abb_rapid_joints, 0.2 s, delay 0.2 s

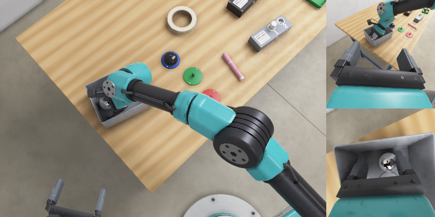R joints -23 70 53 22 45 99, 776 161 39, 11 64 -76, 99 -5 11, 70. L joints 19 8 115 80 46 46, 529 305 272, 72 -63 -28, -68 -72 -12, 94. Camera 427 122 977, 24 -13 -96, -51 -86 -2
T_ROB_R: MoveAbsJ [-23.2,69.6,53.3,22.0,45.0,98.7], vmax, fine, tool0;
T_ROB_R: g_MoveTo 70.0;
T_ROB_L: MoveAbsJ [19.4,8.1,115.3,80.4,45.9,45.8], vmax, fine, tool0;
T_ROB_L: g_MoveTo 94.0;

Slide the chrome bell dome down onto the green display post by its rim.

T_ROB_R: MoveAbsJ [-22.1,75.5,40.3,21.3,55.9,103.6], vmax, fine, tool0;
